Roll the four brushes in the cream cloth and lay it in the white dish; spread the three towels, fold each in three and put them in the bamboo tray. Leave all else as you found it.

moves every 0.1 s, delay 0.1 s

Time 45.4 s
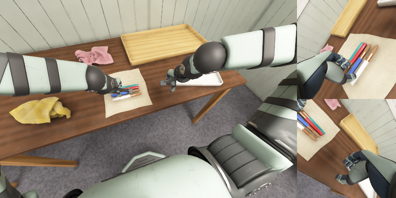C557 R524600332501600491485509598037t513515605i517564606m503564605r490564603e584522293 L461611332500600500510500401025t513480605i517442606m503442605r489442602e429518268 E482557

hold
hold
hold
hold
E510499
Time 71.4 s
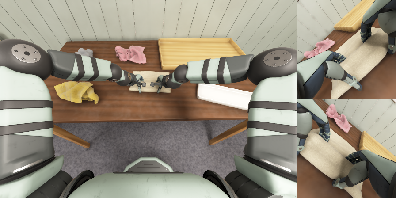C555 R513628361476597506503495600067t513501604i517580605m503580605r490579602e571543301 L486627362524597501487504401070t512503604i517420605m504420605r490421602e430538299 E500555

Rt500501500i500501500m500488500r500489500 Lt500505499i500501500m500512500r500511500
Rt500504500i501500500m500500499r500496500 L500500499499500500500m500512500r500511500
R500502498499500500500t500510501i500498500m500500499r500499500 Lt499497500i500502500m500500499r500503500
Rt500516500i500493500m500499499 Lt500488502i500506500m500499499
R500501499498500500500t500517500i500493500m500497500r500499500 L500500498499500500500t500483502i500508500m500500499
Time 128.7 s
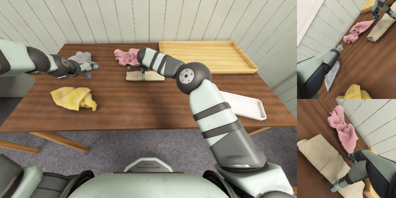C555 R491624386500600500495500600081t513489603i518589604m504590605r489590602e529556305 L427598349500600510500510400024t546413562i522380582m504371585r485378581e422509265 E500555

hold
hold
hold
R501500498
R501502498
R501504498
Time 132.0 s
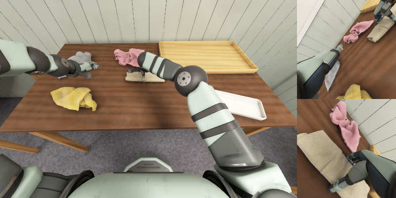C555 R491628386500600500495500600068t514489603i518570605m503569606r489568602e529558305 L427598349500600510500510400024t546413562i522380582m504371585r485378581e422509265 E500555

Rr501498500
hold
hold
hold
hold
Rr500498500
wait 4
Rt499519504i500493500m500492499
R501500497t499525504i500490499m500491498r500497499
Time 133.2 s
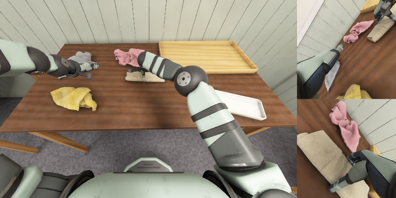C555 R491628386500600500495500600068t514489603i518570605m503569606r489568603e529558305 L427598349500600510500510400024t546413562i522380582m504371585r485378581e422509265 E500555

hold
R501501497r500497499
R501500497
Rt499524503
R502499498t500522502i499491500m501494499
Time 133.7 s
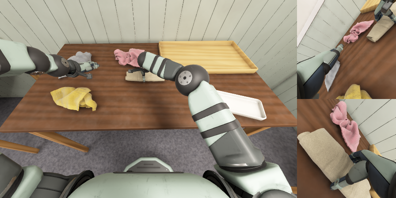C555 R491628385500600500495500600059t513495605i518568605m503564605r489568602e529558305 L427598349500600510500510400024t546413562i522380582m504371585r485378581e422509265 E500555

Ri499491500
R501500498m500495499
R501500497t500520501
hold
R501500497i500489499
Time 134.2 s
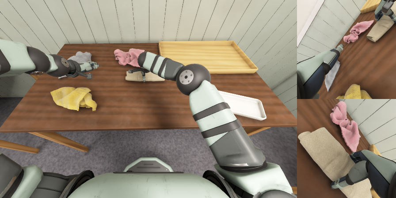C555 R491628384500600500495500600057t513497605i517569605m503563605r489567602e530557305 L427598349500600510500510400024t546413562i522380582m504371585r485378581e422509265 E500555

Rt500520501
R501499498
Rm501496499r501498500
hold
Rm500496499
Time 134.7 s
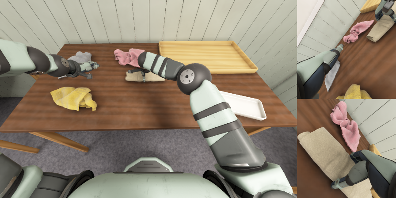C555 R491628384500600500495500600056t513497605i518568605m503562605r490567602e530557305 L427598349500600510500510400024t546413562i522380582m504371585r485378581e422509265 E500555

Rr500498500
hold
hold
Rt500521501r500498500
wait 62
R501498498
R501496498
R500492496
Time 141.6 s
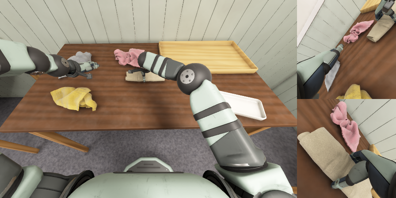C555 R491628384500600500495500600054t513497605i518568605m503561604r490566602e530556305 L427598349500600510500510400024t546413562i522380582m504371585r485378581e422509265 E500555

R500490494i500490500m500497500r500498500
R501488493t501511499i500494500m500496500r500498500
R502486491t501515495i500486498m500486499
R502487489t500509497i500488499m500486500
R502488487t500502499i500493500
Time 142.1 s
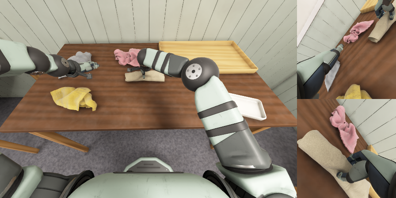C555 R491622381500600500495500600015t514523604i518551604m503551604r490563602e532551304 L427598349500600510500510400024t546413562i522380582m504371585r485378581e422509265 E500555

R502489487t500498500m501494500
R502490488i500498500m501495499
R502493490t499499500
R502496494
R501498497t499500500m500497500
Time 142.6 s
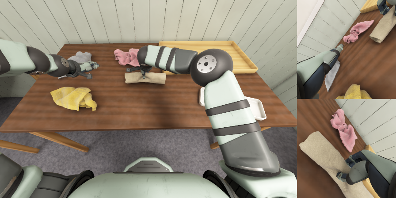C555 R492618376500600500495500600013t513519604i518547604m504544605r490563602e537545303 L427598349500600510500510400024t546413562i522380582m504371585r485378581e422509265 E500555

R501499498i500500501
hold
Ri500499500
Rm500497499
hold
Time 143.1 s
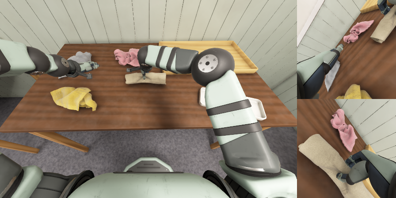C555 R492618375500600500495500600013t513519604i518547605m504543606r490563602e537544303 L427598349500600510500510400024t546413562i522380582m504371585r485378581e422509265 E500555

hold
Rt500501500
hold
hold
R501499500
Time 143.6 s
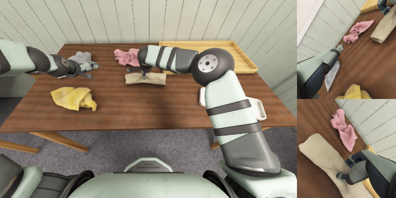C555 R492618375500600500495500600014t513518604i518547605m504542606r490563602e537544303 L427598349500600510500510400024t546413562i522380582m504371585r485378581e422509265 E500555

R501499501499500500500
R501500503498500500500
R501500506497500500500
R502501508497500500500
R502502508496500500500
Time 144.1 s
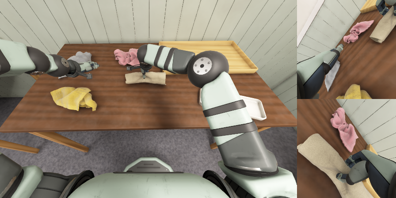C555 R491618378500600497495503600014t513518604i518546605m504542606r490563602e535546303 L427598349500600510500510400024t546413562i522380582m504371585r485378581e422509265 E500555

R501502507496500500500
R501502506496500500500
R501502505496500500500
R501503504496500499500
R502504504496500499500
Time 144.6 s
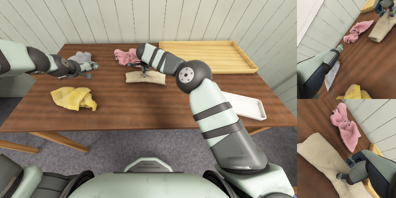C555 R492620381500599489495511599014t513518604i518546605m504542606r490563602e528553303 L427598349500600510500510400024t546413562i522380582m504371585r485378581e422509265 E500555

R501504503496500500500
R501503503496500501500
R501502502497500500500e488521499
R501502501498500500500e494514499
R501502501499500500500e498509500
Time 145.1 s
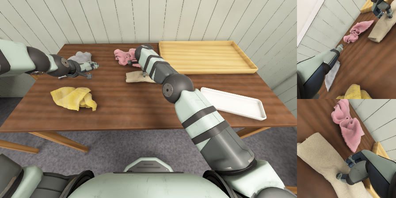C555 R491622384501598482495518598014t513518604i518546605m504541606r490563602e520564302 L427598349500600510500510400024t546413562i522380582m504371585r485378581e422509265 E500555

Re500505501
hold
R502500498500500500500
hold
hold
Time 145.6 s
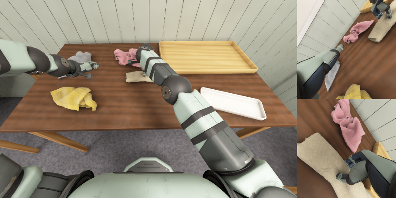C555 R491622385501598481495519598014t513517604i518546605m504541606r490563602e520565302 L427598349500600510500510400024t546413562i522380582m504371585r485378581e422509265 E500555

hold
hold
R502499498501500500500t500501500i500501501m500501500r500501500e503494501
R502498498502500500500t499493501i500513503m499514503r500508501
R502498498504500500500t500481501i500530502m499531503r500517501
R502497497505500501500t500476499i500536499m500538500r500521500
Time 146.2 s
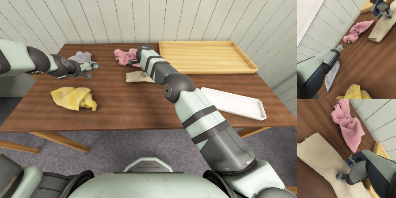C555 R491622384501598482495518598019t513516605i518550606m503545607r490566602e521563302 L427598349500600510500510400024t546413562i522380582m504371585r485378581e422509265 E500555

R501496497505500501500i500527497r500516499
R501495497505500500500m501517496
R501495497505500500500m500509498
R502494498505500500500
R502493498504500500500
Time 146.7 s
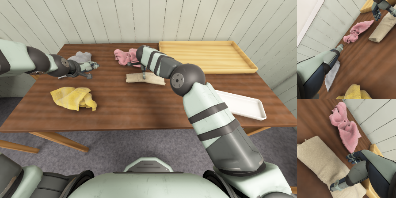C555 R491621384501600491495509599081t513492604i518587605m503586606r490587602e525554303 L427598349500600510500510400024t546413562i522380582m504371585r485378581e422509265 E500555

R501492498505500501500
R501491497505500501500
R501489498505500500500
R501487498
R502486498
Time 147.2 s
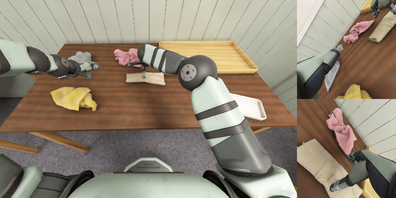C555 R491617384500600499495501600081t513492604i518587605m503588606r490587602e529548302 L427598349500600510500510400024t546413562i522380582m504371585r485378581e422509265 E500555

R510486495500499503500
R517486492500497505500
R522487491499496507500
R522489491499496507500
R522491492499497506500
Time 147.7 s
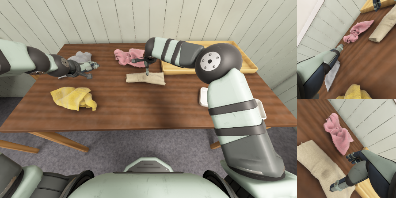C555 R497610382494600500491500600081t513492604i518587605m503588606r490587602e540540301 L427598349500600510500510400024t546413562i522380582m504371585r485378581e422509265 E500555

R522492492500499506500
R522494493500500506500
R523494493499500505500
R525496494499500505500
R523497495499500505500
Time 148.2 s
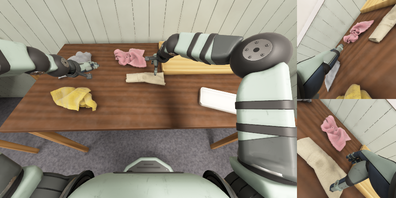C555 R508606378484599498489500599081t513492604i518587605m503588606r490587602e556535299 L427598349500600510500510400024t546413562i522380582m504371585r485378581e422509265 E500555

R515498497
hold
hold
hold
hold
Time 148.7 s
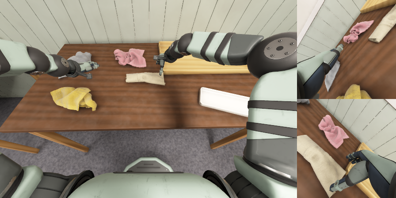C555 R514606377479598497489500599081t513492604i518587605m503588606r490587602e563534298 L427598349500600510500510400024t546413562i522380582m504371585r485378581e422509265 E500555

hold
R506499498501498500500
R513499498501496500500
R524499498502493500500
R532500497503489499500
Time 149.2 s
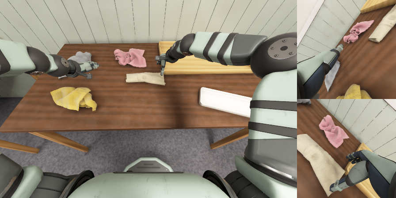C555 R516606377480598498486500599081t513492604i518587605m503588606r490587602e566534297 L427598349500600510500510400024t546413562i522380582m504371585r485378581e422509265 E500555

R539499496503487499500
R542499496503485499500
R541499496504484499500
R538499497504484499500
R533499497504484499500
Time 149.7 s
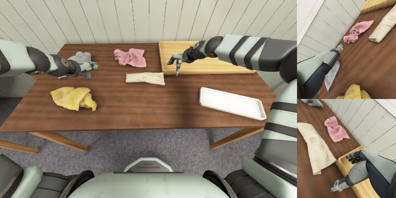C555 R535606376482598498463495593081t513492604i518587605m503588606r490587602e581535293 L427598349500600510500510400024t546413562i522380582m504371585r485378581e422509265 E500555

R528499497504484499500
R524501497505484499500
R521502497506485500500
R520506497507486501500
R518509497508486501500
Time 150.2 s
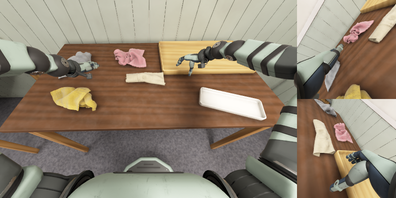C555 R550606375483599502438488578081t513492604i518587605m503588606r490587602e590539290 L427598349500600510500510400024t546413562i522380582m504371585r485378581e422509265 E500555

R516512497508486501500
R514513498507486501500
R510513498507487501500
R507512498506489501500
R503508498504492501500
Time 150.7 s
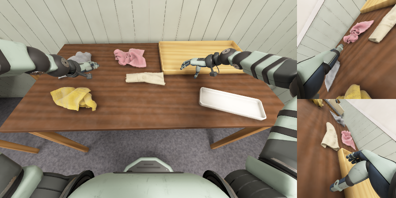C555 R557613375479597511421477557081t513492604i518587605m503588606r490587602e596548290 L426598349500600510500510400024t546413562i522380582m504371585r485378581e422509265 E500555

R501505499503495500500
hold
hold
hold
hold
hold
